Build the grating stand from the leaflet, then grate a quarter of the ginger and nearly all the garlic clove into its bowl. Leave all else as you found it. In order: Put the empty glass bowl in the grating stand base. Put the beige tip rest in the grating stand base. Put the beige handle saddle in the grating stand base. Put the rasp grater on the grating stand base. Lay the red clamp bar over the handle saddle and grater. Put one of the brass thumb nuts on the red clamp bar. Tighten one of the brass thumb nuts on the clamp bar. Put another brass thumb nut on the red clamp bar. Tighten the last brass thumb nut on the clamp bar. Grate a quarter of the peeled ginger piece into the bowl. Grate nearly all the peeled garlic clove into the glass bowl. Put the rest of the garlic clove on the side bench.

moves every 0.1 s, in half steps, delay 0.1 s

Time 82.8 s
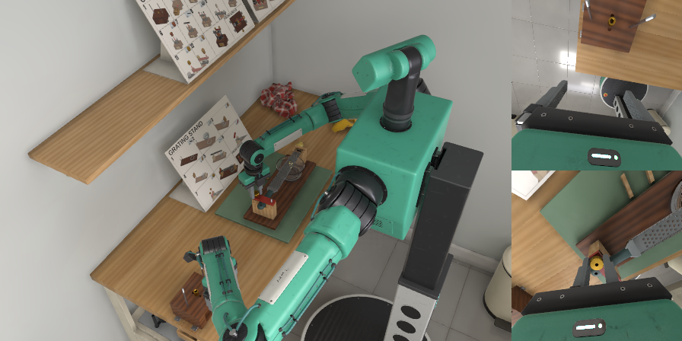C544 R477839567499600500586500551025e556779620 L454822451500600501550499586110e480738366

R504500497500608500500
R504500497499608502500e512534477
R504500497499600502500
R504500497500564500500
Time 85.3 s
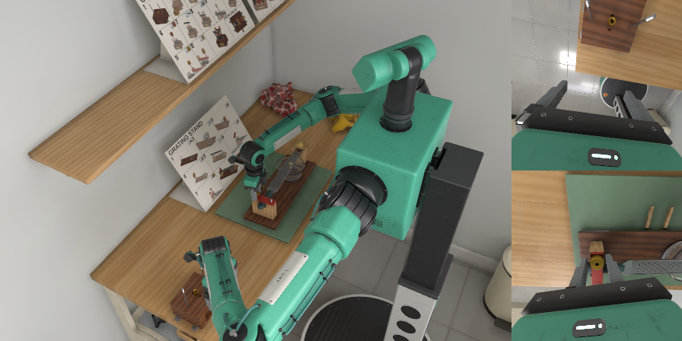C544 R478840567500600500521500598035e553772623 L454822451500600501550499586110e480738366

R502498501500392500500e486468509
R504498500499392502500
R502498501500392500500
R503498499500392500500
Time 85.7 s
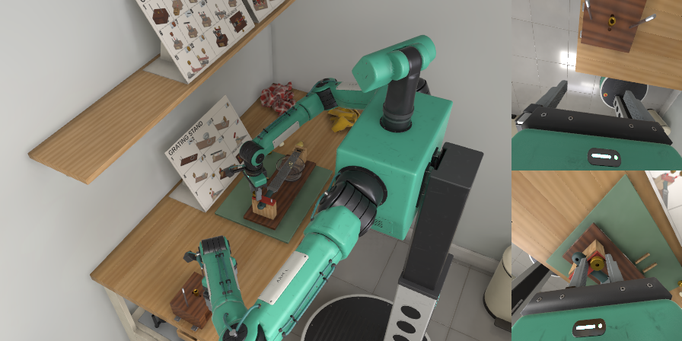C544 R478840567500600500454500589035e550766625 L454822451500600501550499586110e480738366

R502496501500390500500e485470503
R504498502500390500500
R502498501500392500500
R503498499498392499500
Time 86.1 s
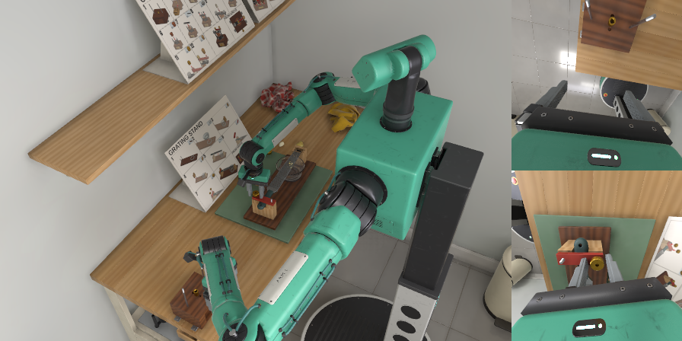C544 R478839567500600500402500519035e547760626 L454822451500600501550499586110e480738366

R503498499498392499500e486474501
R502498501499392502500
R502498501499392502500
R504498502500392500500
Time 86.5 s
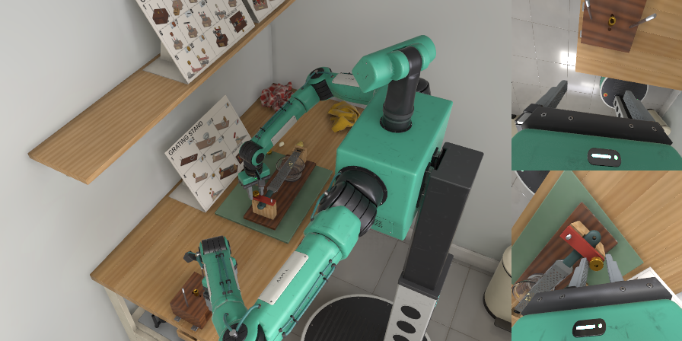C544 R478840567500600500412500452035e545755626 L454822451500600501550499586110e480739366

R504498500500392500500e486476497
R503496499499392502500
R502498501499392502500
R502500501500392500500
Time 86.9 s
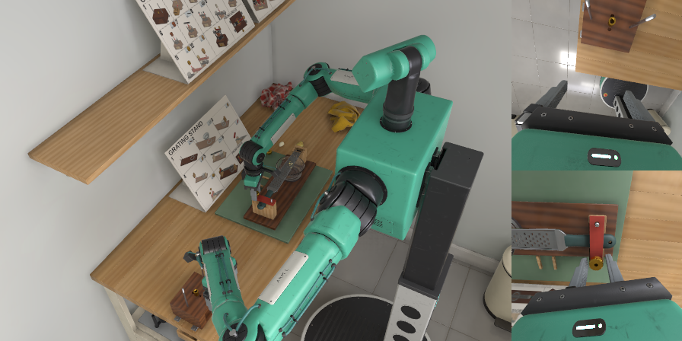C544 R478839567499600500482500402035e543750626 L454822451500600501550499586110e480738366

R502496501500416500500
R504494500500456500500
hold
hold
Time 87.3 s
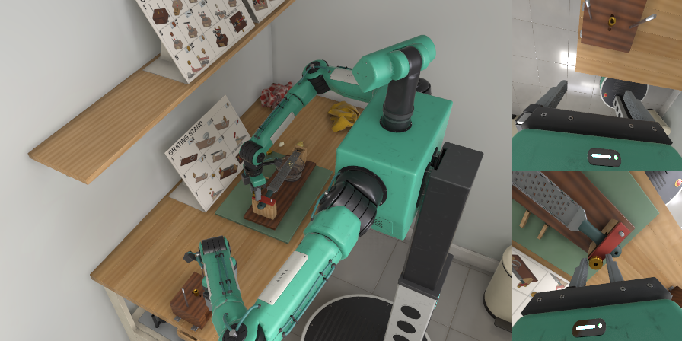C544 R478839567500600500539500408035e542748626 L454822451500600501550499586110e480738366

hold
R502498501500502500494
hold
R503498499500500500494
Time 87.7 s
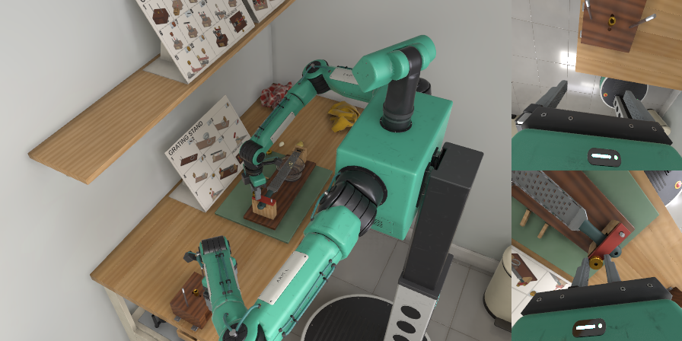C544 R478839567500600500539500408029e542748626 L454822451500600501550499586110e480738366

hold
R504498497500500500494
hold
R504498497500500500494
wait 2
R504498497500546500500e502502501
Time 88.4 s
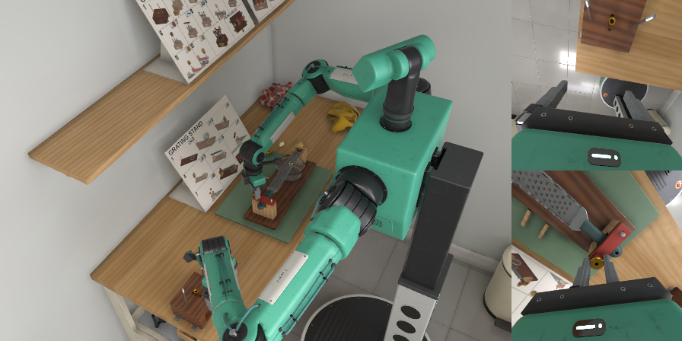C544 R478839567500600500539500408025e542748626 L454822451500600501550499586110e480738366

R504498497500590500500
R504498497500612500500
R504498497500614500500
R504498497500614500500e509518500
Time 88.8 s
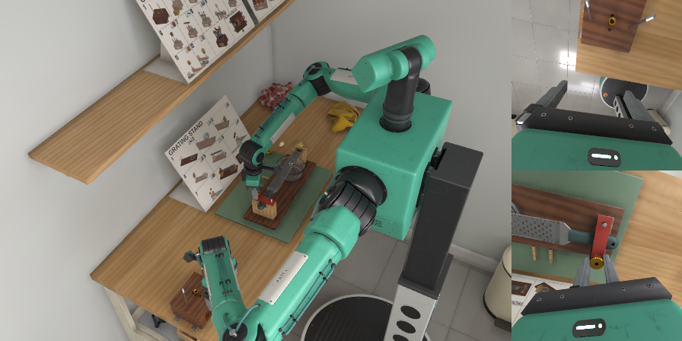C544 R478839567500600500478500402025e543750626 L454822451500600501550499586110e480738366

R504498497500614500500
R504498497500614500500
R504498497500614500500
R504498497500614500500
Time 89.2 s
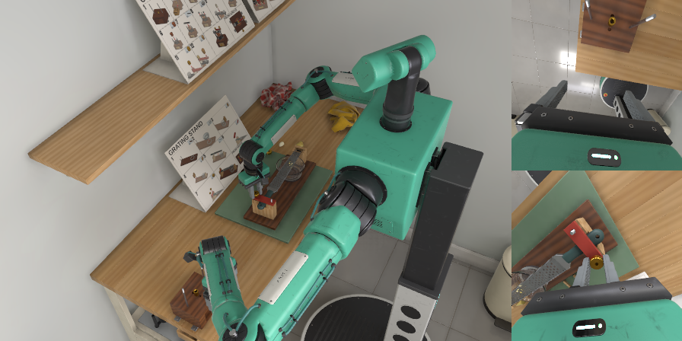C544 R478839567500600500414500449025e545755626 L454822451500600501550499586110e480738366

R504498497500614500500e507524495
R504498497500614500500
R504498497500614500500
R504498497500614500500e510526494
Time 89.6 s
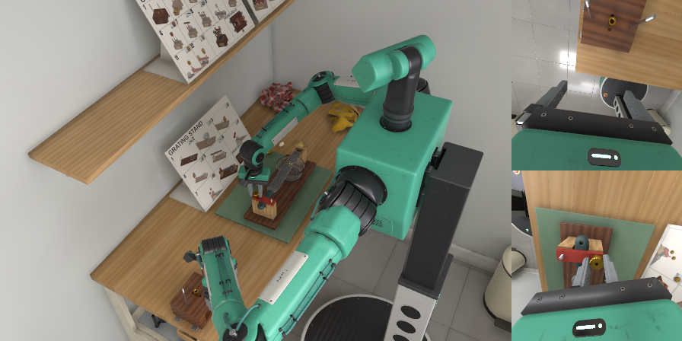C544 R478839567500600500404500529025e547760626 L454822451500600501550499586110e480738366

R504498497500614500500
R504498497500614500500
R504498497500614500500
R504498497499614502500e509528491
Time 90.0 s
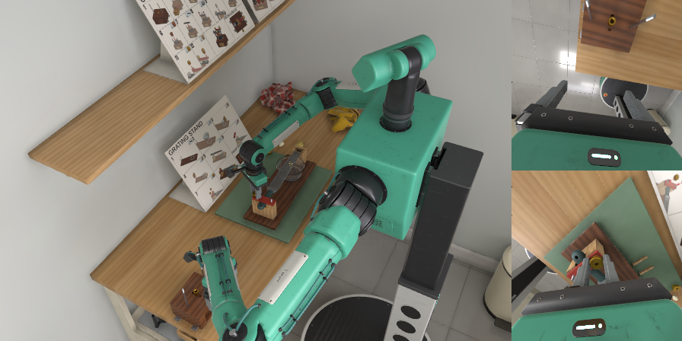C544 R478839567500600500456500590025e550766625 L454822451500600501550499586110e480738366

R504498497499614502500
R503498499500614500500
R503498499500614500500
R503498499500612500500e510530485
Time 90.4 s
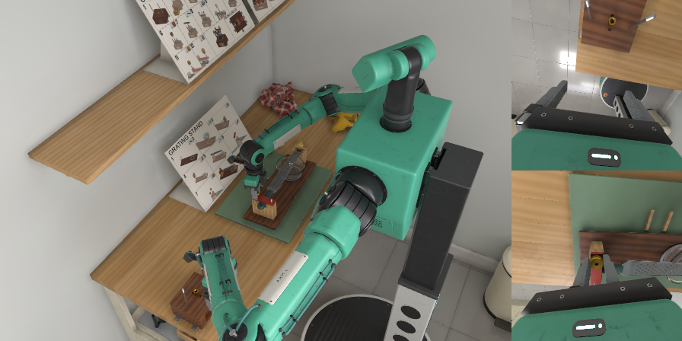C544 R478839567500600500536500593025e553772623 L454822451500600501550499586110e480738366

R503498499500612500500
R503498499500612500500
R503498499500612500500e512534482
R503498499500614500500
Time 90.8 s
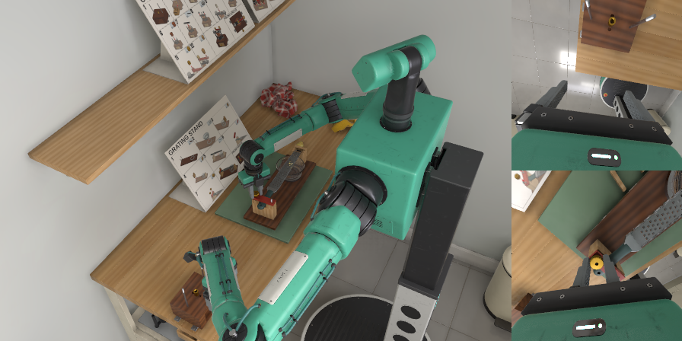C544 R478839567500600500593500537025e556779620 L454822451500600501550499586110e480738366

R504498500502614501500
R504498500502612501500e511534476
R504498500500604500500
R504498500500566500500
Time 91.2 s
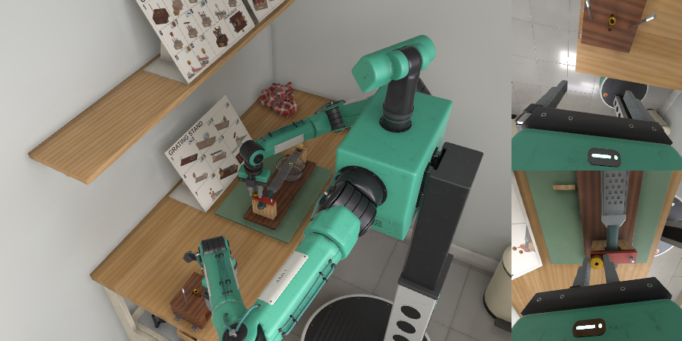C544 R477839567500600500590500457025e559786615 L454822451500600501550499586110e480738366

R505498498500526500500
hold
hold
R504498500500498500510
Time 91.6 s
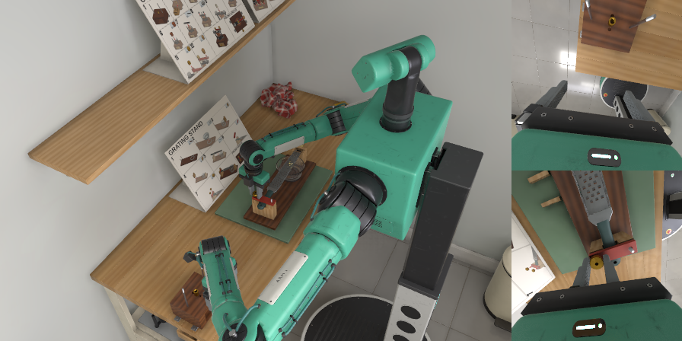C544 R477839567500600500580500439025e560789613 L454822451500600501550499586110e480738366

hold
hold
hold
R502498501500492500500
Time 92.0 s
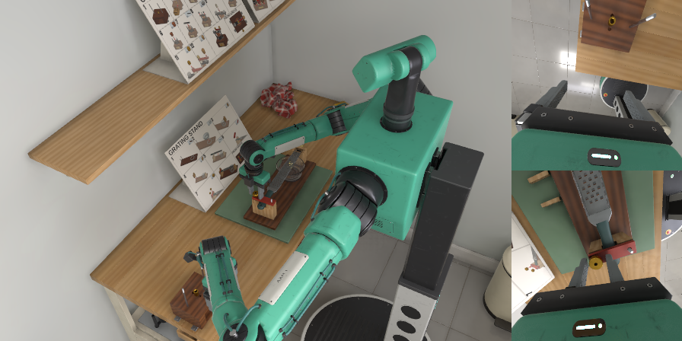C544 R478839567500600500580500440035e560789613 L454822451500600501550499586110e480738366

R503498499500454500500
R503498499499414502500e486468522
R502498501499392502500
R503498504500388500500
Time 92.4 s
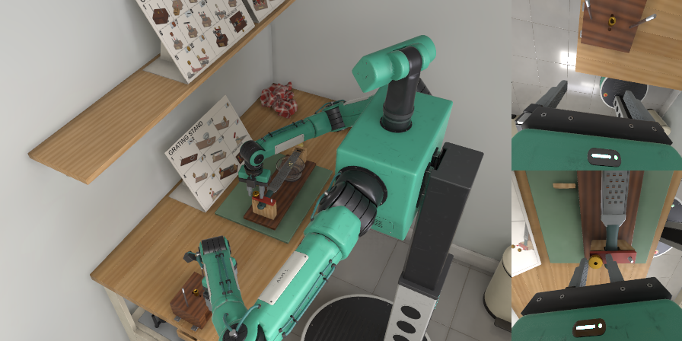C544 R478839567499600500598501478035e559786615 L454822451500600501550499586110e480738366

R504498502498388499500
R503498499498388499500e481462519
R503498499500388500500
R502498501500388500500
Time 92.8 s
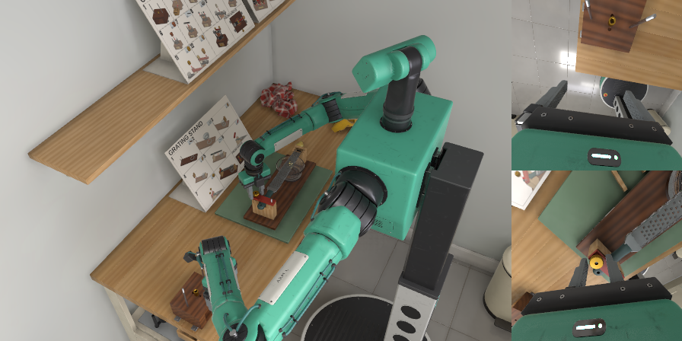C544 R478839567499600500582501557035e556779620 L454822451500600501550499586110e480739366

R504498502500388500500
R504498502500388500500e483464511
R502498501498388499500
R502496501498388499500
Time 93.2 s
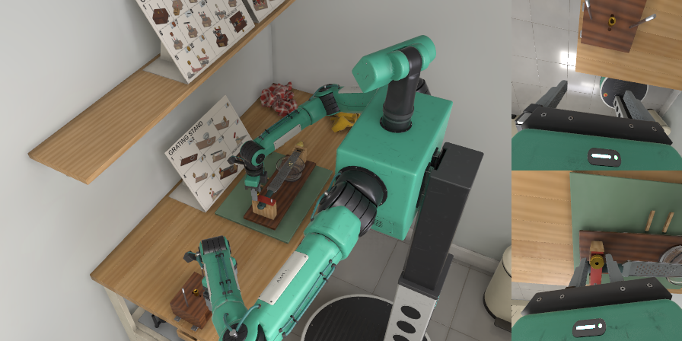C544 R478839567499600500515500599035e553772623 L454822451500600501550499586110e480738366

R503498499500388500500
R503498499500388500500e483466507
R502498501500386500500
R502498501500388500500
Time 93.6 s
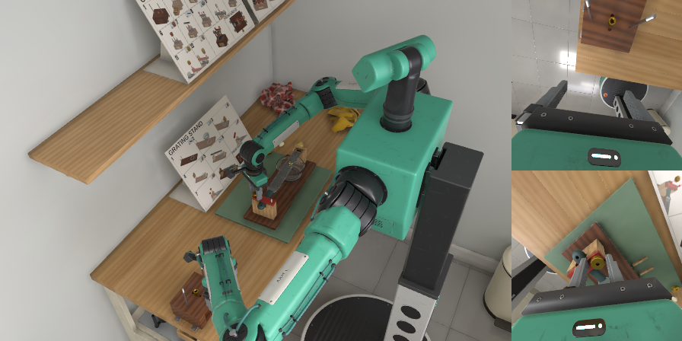C544 R478839567500600500446500584035e550765625 L454822451500600501550499586110e480738366

R504498500500388500500
R502496501497388501500
R504498502500388500500e486472501
R502498501500388500500
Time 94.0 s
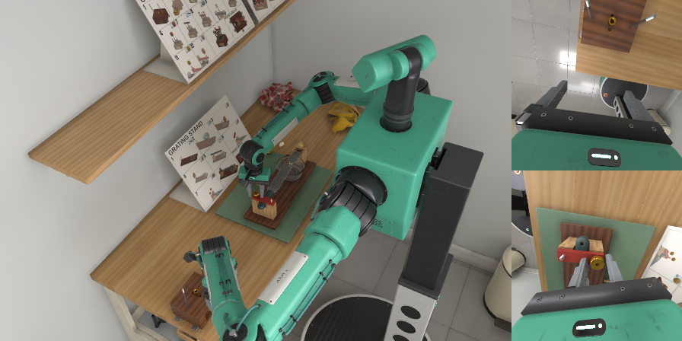C544 R478839567500600500402500518035e548760626 L454822451500600501550499586110e480738366

R503498499500386500500
R503498499500386500500
R504498500500388500500e487474500
R502498501499388502500
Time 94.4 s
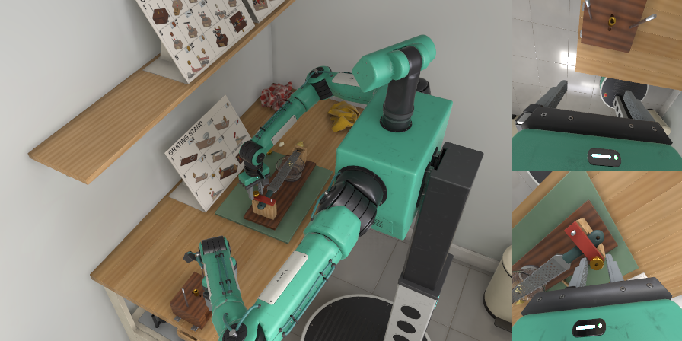C544 R478839567500600500427500432035e545755626 L454822451500600501550499586110e480738366

R502498501498388499500
R502498501500388500500
R502498501500388500500e488478498
R504498500500396500500
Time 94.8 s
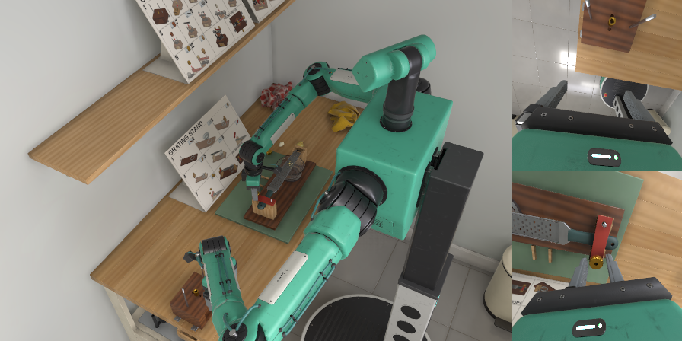C544 R478839567500600500500500400035e543750626 L454822451500600501550499586110e480738366

R503496499499432502500
R504494502
hold
hold
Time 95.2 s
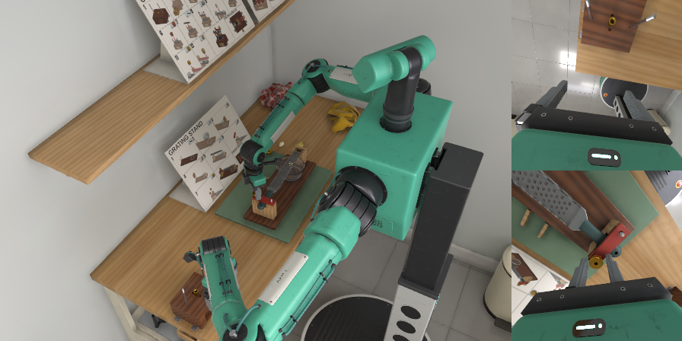C544 R478839567499600500539500408035e542747626 L454822451500600501550499586110e480738366

R503498499500500500494
hold
R503498499500500500494
hold
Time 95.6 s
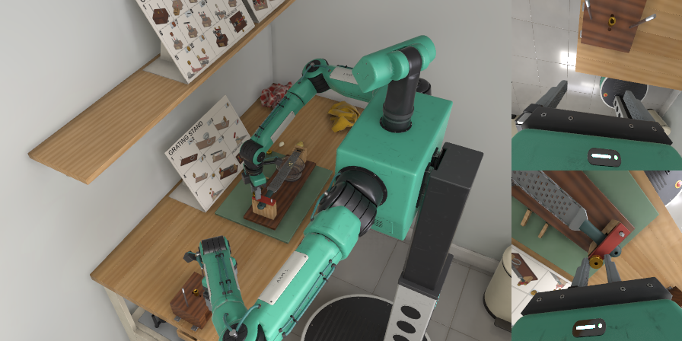C544 R478839567499600500539500408029e542747626 L454822451500600501550499586110e480738366

R503500499498500499494
hold
R503500499500500500494
hold
hold
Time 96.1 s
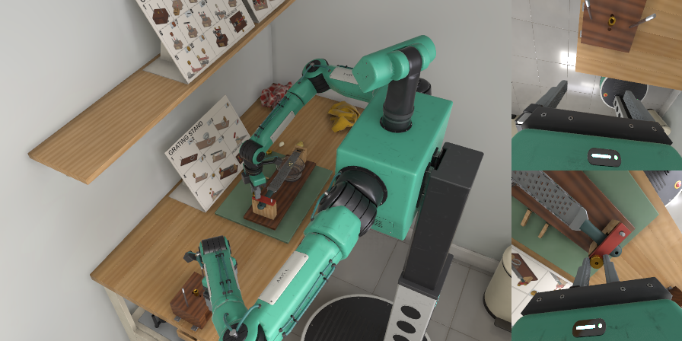C544 R478839567500600500539500408025e541747626 L454822451500600501550499586110e480738366

R503500499500546500500
R503500499500592500500e506512501
R503500499500612500500
R503500499500612500500
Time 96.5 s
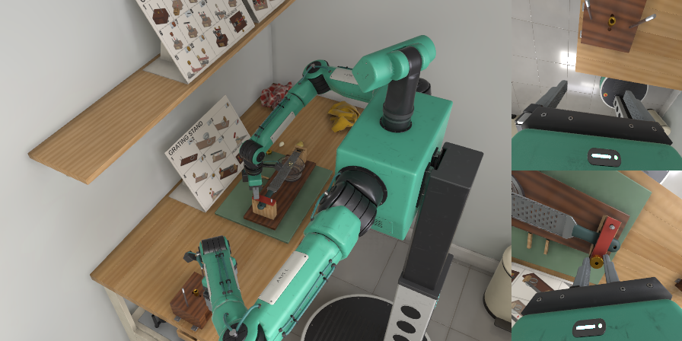C544 R478839567500600500508500400025e542748626 L454822451500600501550499586110e480738366

R503498499500614500500
R503498499500614500500e508522498
R503498499500614500500
R503498499500614500500
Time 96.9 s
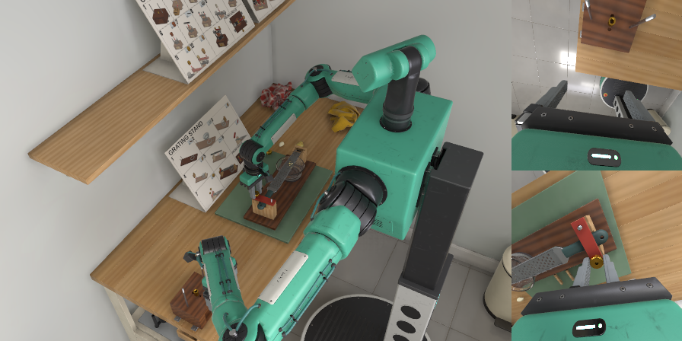C544 R478839567500600500426500433025e544753626 L454822451500600501550499586110e480738366

R503498499500614500500e508524498
R503498499500614500500
R503498499500614500500
R503498499500616500500
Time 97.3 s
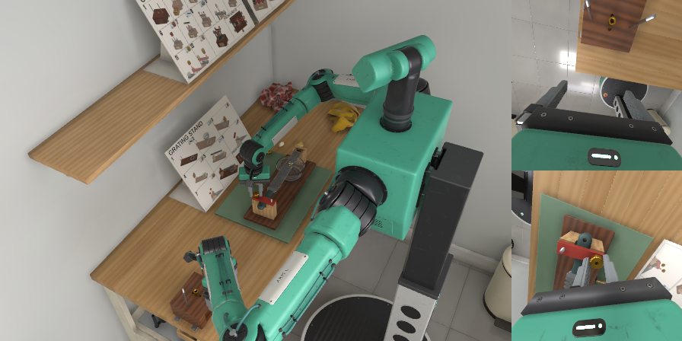C544 R478839567500600500400500508025e547758626 L454822451500600501550499586110e480738366

R503498499500614500500e510526494
R503498499500614500500
R503498499500614500500
R503498499500614500500e511528492
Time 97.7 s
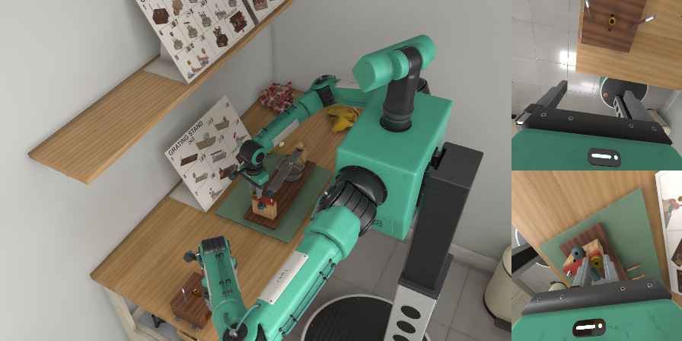C544 R478839567500600500439500579025e549763625 L454822451500600501550499586110e480738366

R504498500500614500500
R504498500500614500500
R504498500500612500500e510528490
R504498500500612500500
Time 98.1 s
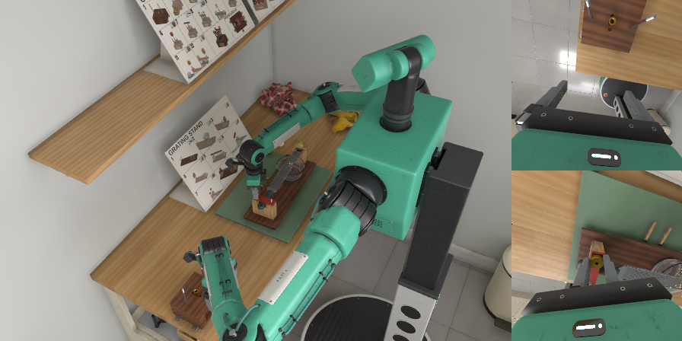C544 R478839567500600500507500600025e552770624 L454822451500600501550499586110e480738366

R504498500500612500500
R504498500500612500500
R504498500502612501500e509530484
R504498500502614501500
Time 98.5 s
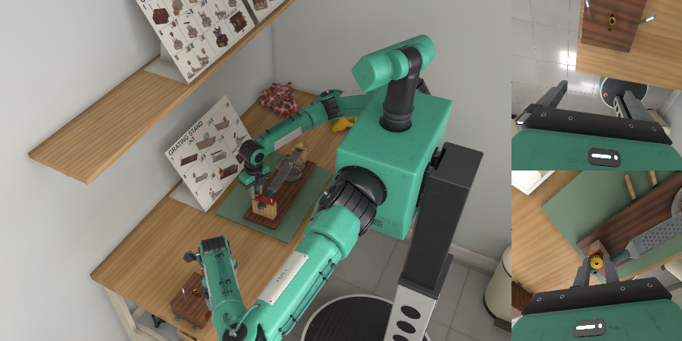C544 R478839567500600499577501563025e555777621 L454822451500600501550499586110e480738366

R504498500500612500500
R504498500500612500500e512536477
R504498500500612500500
R504498500500606500500
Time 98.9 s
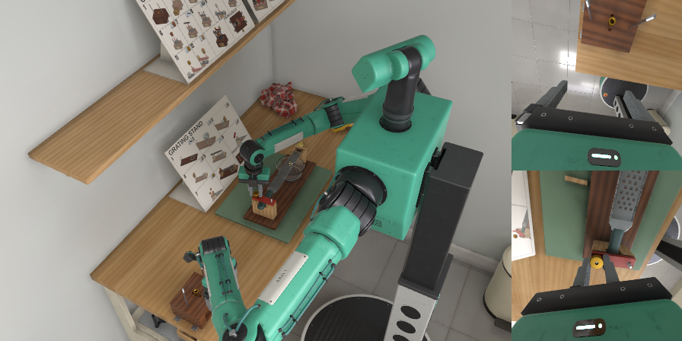C544 R478839567500600500597500476025e558784617 L454822451500600501550499586110e480738366

R504498500500568500500e506520485
hold
R504498500500504500500
hold
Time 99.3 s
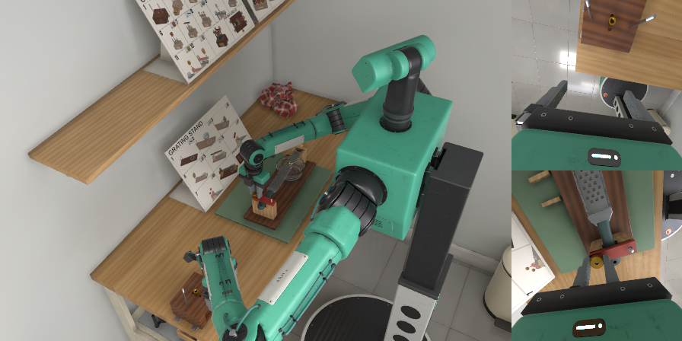C544 R478839567500600500580500440025e559788614 L454822451500600501550499586110e480738366

hold
R504498500500498500510
hold
hold
